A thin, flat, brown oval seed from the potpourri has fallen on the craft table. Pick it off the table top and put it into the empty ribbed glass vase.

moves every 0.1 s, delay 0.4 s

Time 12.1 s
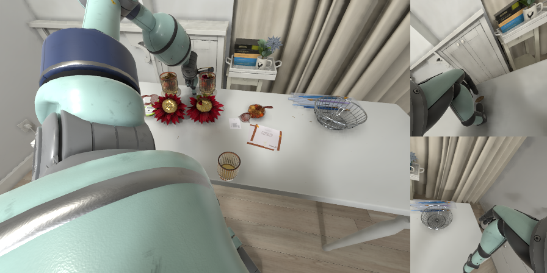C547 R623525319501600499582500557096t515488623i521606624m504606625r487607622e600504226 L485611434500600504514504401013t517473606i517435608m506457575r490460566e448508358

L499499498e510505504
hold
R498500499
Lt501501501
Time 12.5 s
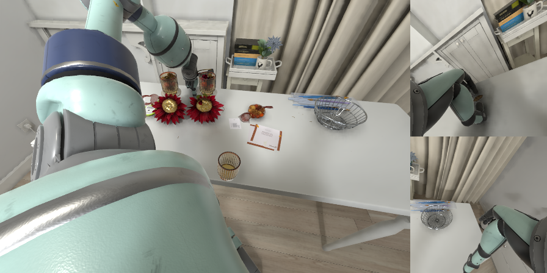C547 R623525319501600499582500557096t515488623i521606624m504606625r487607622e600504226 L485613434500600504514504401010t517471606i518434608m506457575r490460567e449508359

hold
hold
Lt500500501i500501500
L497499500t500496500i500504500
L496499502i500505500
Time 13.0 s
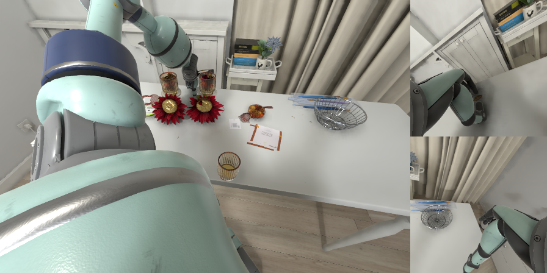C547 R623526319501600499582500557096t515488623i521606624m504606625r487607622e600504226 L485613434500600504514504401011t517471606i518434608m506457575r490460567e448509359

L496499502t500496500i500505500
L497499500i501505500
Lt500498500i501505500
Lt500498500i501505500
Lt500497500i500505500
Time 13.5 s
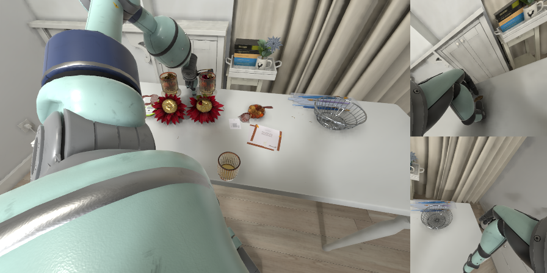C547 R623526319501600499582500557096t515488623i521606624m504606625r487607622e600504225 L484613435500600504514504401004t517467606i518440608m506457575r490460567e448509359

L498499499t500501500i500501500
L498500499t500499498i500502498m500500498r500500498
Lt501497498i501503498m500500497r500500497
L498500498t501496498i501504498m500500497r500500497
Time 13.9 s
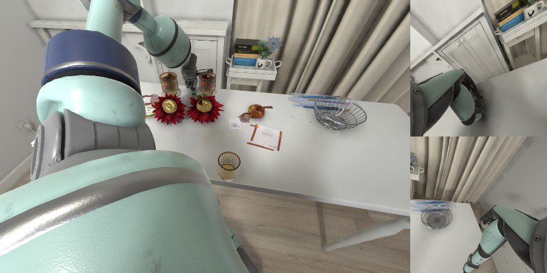C547 R623526319501600499582500557096t515488623i521606624m504606625r487607622e600504226 L484613435500600504514504401000t517466607i519444608m506457575r490460567e448509359

Lt500497499m500500497r500500497
L498500498m500500497r500500497
hold
Lm500500497r500500497
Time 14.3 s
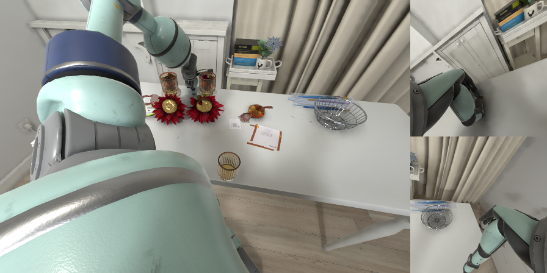C547 R623526319501600499582500557096t515488623i521606624m504606625r487607622e600504226 L484613435500600504514504401000t518466606i519444608m506456572r490460563e448509359

hold
L499499498m500500497r500499498
L498497498
L498493498
L498485499m500499498r500499499
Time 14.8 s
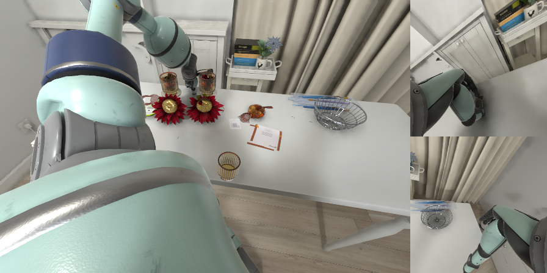C547 R623526319501600499582500557096t515488623i521606624m504606625r487607622e600504226 L484613435500600504514504401000t518466606i519444608m507456568r490460560e448509359

L498476499
L498466498
L499458498e508479493
L499453498e508476491
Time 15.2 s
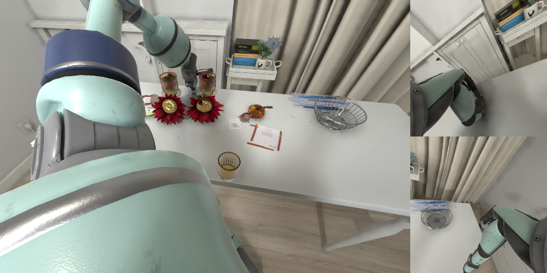C547 R623526319501600499582500557096t515488623i521606624m504606625r487607622e600504225 L484610435500600504514504401000t518466606i519444608m507456565r490458558e447508358

L499448498
L500448495500502501500
L501453491500505500500
L502461487499510500500
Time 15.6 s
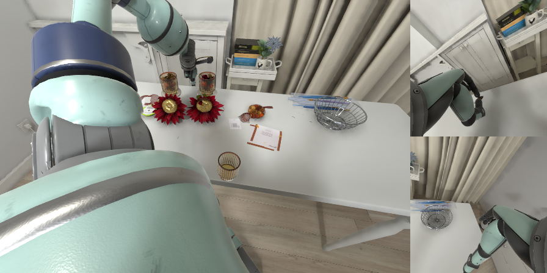C547 R623526319501600499582500557096t515488623i521606624m504606625r487607622e600504225 L484594435500600504514504401001t518465606i519444608m507455564r490458558e446497353

L503469484499515500500
L503476480500518501500e488495491
L505480476500519500500e488496491
L506485472500518500500
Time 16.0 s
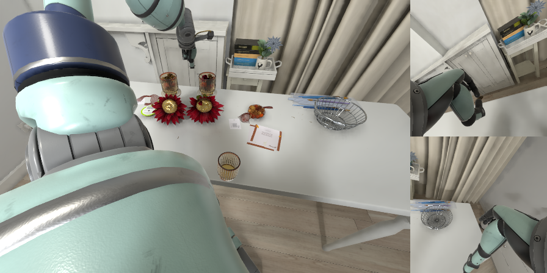C547 R623526319501600499582500557096t515488623i521606624m504606625r487607622e600504225 L485575433501600505509504400001t518465606i519444608m507455564r490458558e439488345

L507489470500518500500
L507493470499519500500
L507496470499519500500
L507499469499518500500
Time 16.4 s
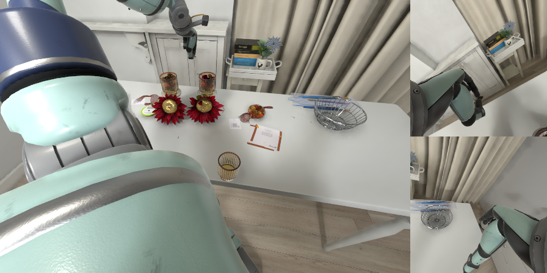C547 R623526319501600499582500557096t515488623i521606624m504606625r487607622e600504225 L487565424501600504482505402001t518465606i519444608m507455564r490458558e429484337

L507500468500518500500
L507500469500519500500
L507500469499519500500
L506500469499518501500
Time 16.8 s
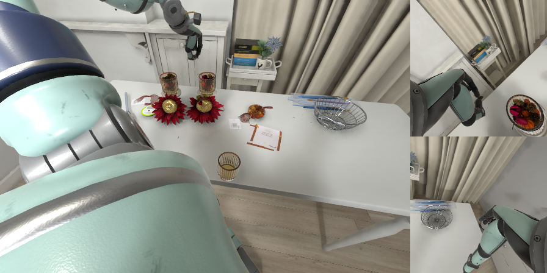C547 R623526319501600499582500557096t515488623i521606624m504606625r487607622e600504225 L491563409502600504452504412001t518465606i519444608m507455564r490458558e419486331

L506500469499518501500
L507500469499519500500
L507500468500519500500
L506500469500519500500
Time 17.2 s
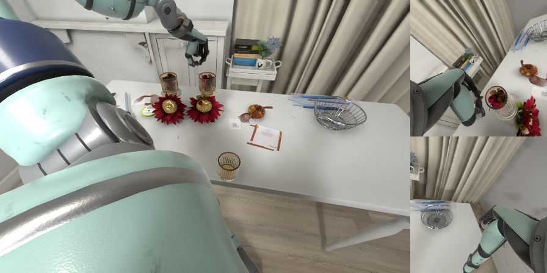C547 R623526319501600499582500557096t515488623i521606624m504606625r487607622e600504225 L495563397503600503432504427001t518465606i519444608m507455564r490458558e411491328

L506500469499519500500
L507500470499518500500
L507500469500518500500
L506500469500518500500
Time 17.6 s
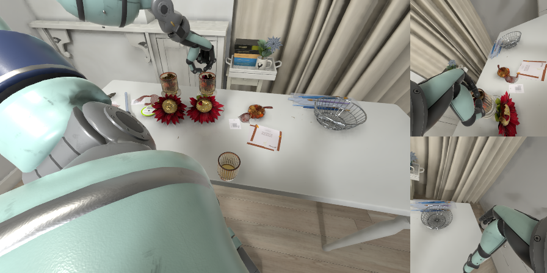C547 R623526319501600499582500557096t515488623i521606624m504606625r487607622e600504225 L499563382504600502412504452001t518465606i519444608m507455564r490458558e405498326

L506500469499519500500
L506500469499519500500
L506500470500518500500
L507500469500518500500
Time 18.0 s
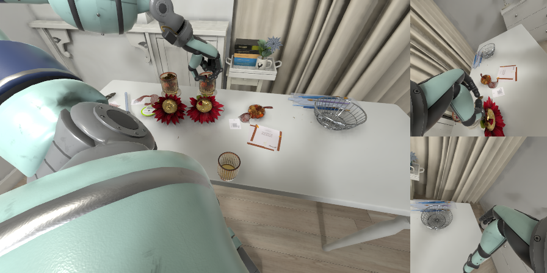C547 R623526319501600499582500557096t515488623i521606624m504606625r487607622e600504225 L502564368504600501403504478001t518465606i519444608m507455564r490458558e402504327

L507500469500518500500
L506500469500519500500
L506500469499519500500
L506501470499518500500
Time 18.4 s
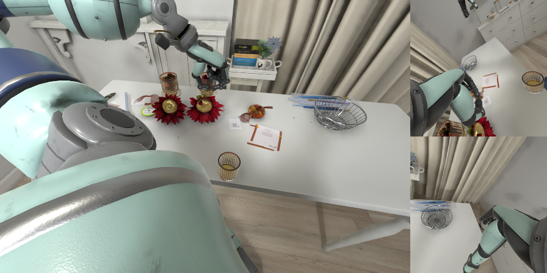C547 R623526319501600499582500557096t515488623i521606624m504606625r487607622e600504225 L505564356504600500400504502001t518465606i519444608m507455564r490458558e401510329

L506501469500518500500
L506503470500518500500
L506506470500519500500
L506510471499519500500
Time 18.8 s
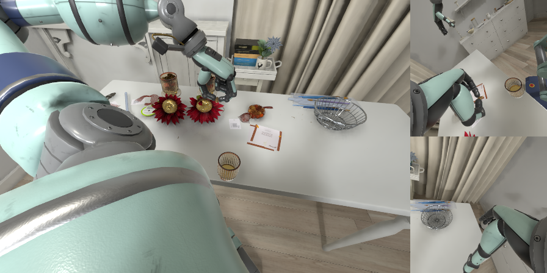C547 R623526319501600499582500557096t515488623i521606624m504606625r487607622e600504225 L509564343504600499405504530001t518465606i519444608m507455564r490458558e404515335

L506513473499518500500
L505518476500518500500
L503522479500518500500
L502526483500518500500
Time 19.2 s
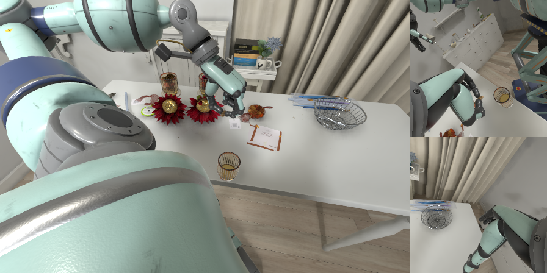C547 R623526319501600499582500557096t515488623i521606624m504606625r487607622e600504225 L513567328503600498419504558001t518465606i519444608m507455564r490458558e410521343

L502528488500518500500
L501529492500513500500t499497499i500505497
L499528496500506500500
L498525498
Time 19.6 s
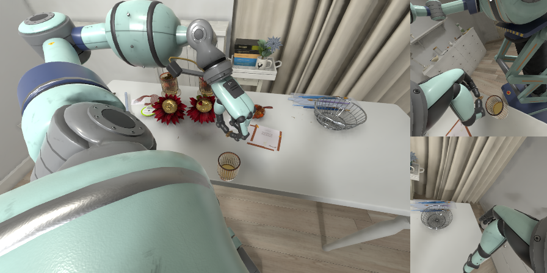C547 R623526319501600499582500557096t515488623i521606624m504606625r487607622e600504225 L515577319502600497438504578001t518465606i519444608m507455564r490458558e420532352

L498519499
L498513499
L499508500
L499504500
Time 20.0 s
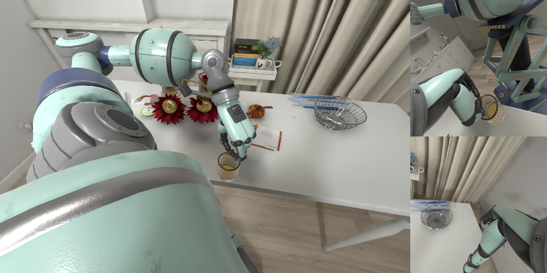C547 R623526319501600499582500557096t515488623i521606624m504606625r487607622e600504225 L516589317502600497448504586001t517466606i519444608m507455564r490458558e424538354

hold
hold
hold
hold
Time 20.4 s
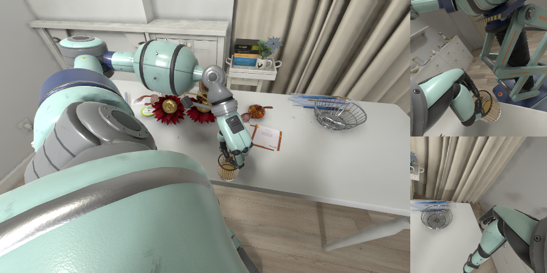C547 R623526319501600499582500557096t515488623i521606624m504606625r487607622e600504225 L516593317502600497448504586001t517466606i519444608m507455564r490458558e424539354

L498500500
hold
L498500500
hold
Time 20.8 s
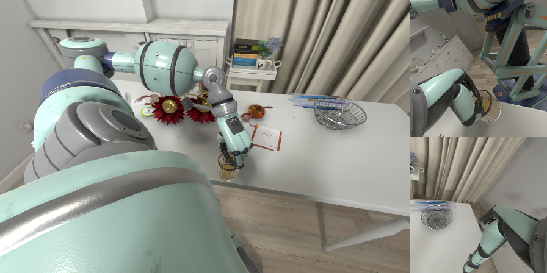C547 R623526319501600499582500557096t515488623i521606624m504606625r487607622e600504225 L516593317502600497448504586001t517466606i519444608m507455564r490458558e424539354

hold
L499499500
L499498500t500499500i500502499
Lt500501500i500499500
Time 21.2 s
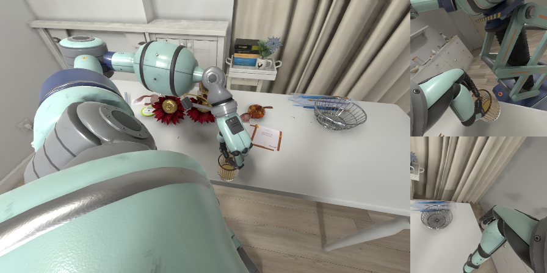C547 R623526319501600499582500557096t515488623i521606624m504606625r487607622e600504225 L516594317502600497448504586001t517466606i519444608m507455564r490458558e424539354

L498497499
L498495499t500501500i500499500
L498491500t500502500i499496500m500500502r500501502
L500484500t500506501i499493500m500501505r500501505
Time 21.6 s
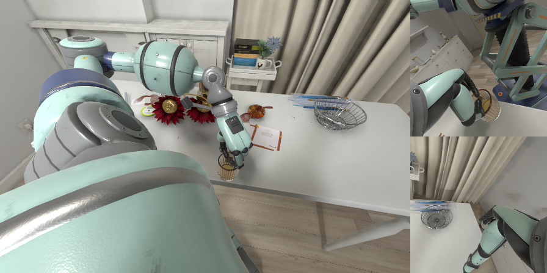C547 R623526319501600499582500557096t515488623i521606624m504606625r487607622e600504225 L516593317502600497448504586001t517466606i519444608m507455564r490458558e424539354

L502476501t500508500i499490500m500500506r500501506
L507469502t500510500i499489500m500500506r500501505
L512465503t499510501i499489499m500500505r500501503
L515466504t499510502i499490500r500500502
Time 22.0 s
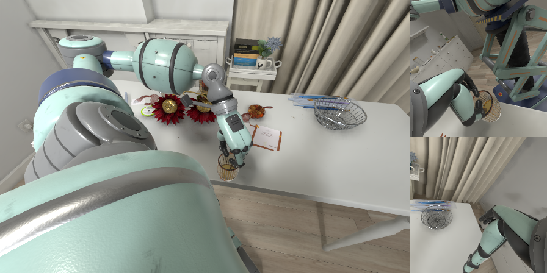C547 R623526319501600499582500557096t515488623i521606624m504606625r487607622e600504225 L516589317502600497448504586006t517469606i518440608m507456566r490459560e424538354

L517470504t499506501i499493500
L516476504t499502499m500500501r500500501
L513482503t500500499
L509486502
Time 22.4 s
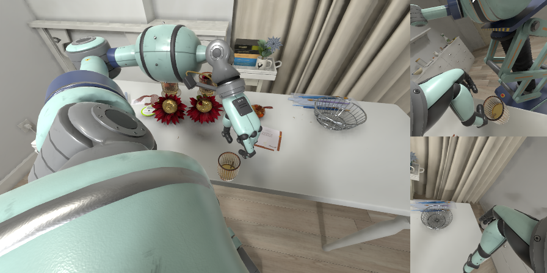C547 R623526319501600499582500557096t515488623i521606624m504606625r487607622e600504225 L520577318502600497448504586024t517480607i517428607m507456573r490460565e431543358

L506490501
L503495500
hold
hold
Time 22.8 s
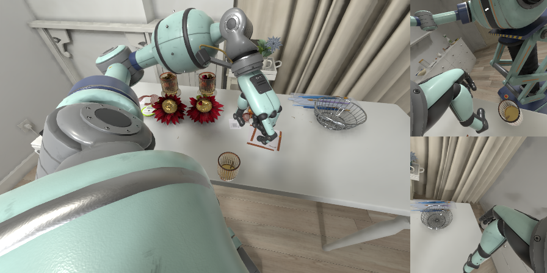C547 R623526319501600499582500557096t515488623i521606624m504606625r487607622e600504225 L527567320502600497449504586030t516484607i516422608m507456574r490460566e442548361

hold
hold
hold
hold
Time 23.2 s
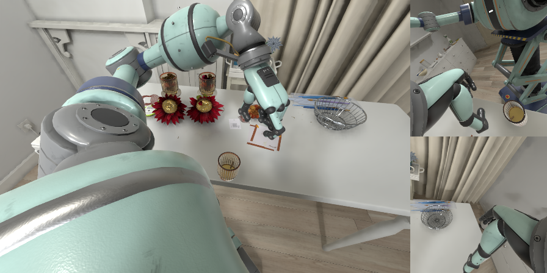C547 R623526319501600499582500557096t515488623i521606624m504606625r487607622e600504225 L529565320502600497448503586030t516484607i516422608m507456574r490460566e444549361

hold
hold
hold
hold
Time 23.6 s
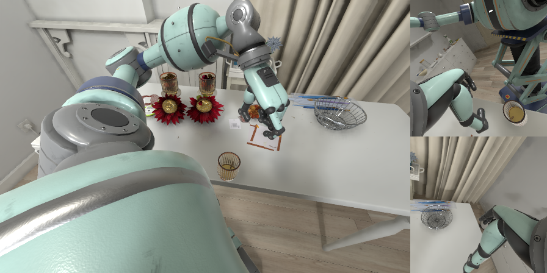C547 R623526319501600499582500557096t515488623i521606624m504606625r487607622e600504225 L528565320502600497448503586030t516484607i516422608m507456574r490460566e444549361

hold
hold
hold
hold
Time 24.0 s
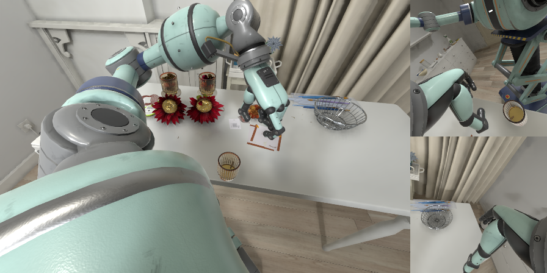C547 R623526319501600499582500557096t515488623i521606624m504606625r487607622e600504225 L528565320502600497448503586030t516484607i516422608m507456574r490460566e444549361

hold
hold
hold
hold
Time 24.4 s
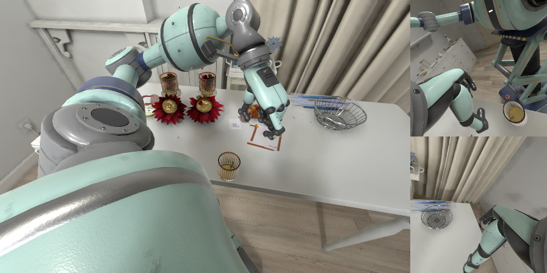C547 R623526319501600499582500557096t515488623i521606624m504606625r487607622e600504225 L528565320502600497448503586030t516484607i516422608m507456574r490460566e444549361

done
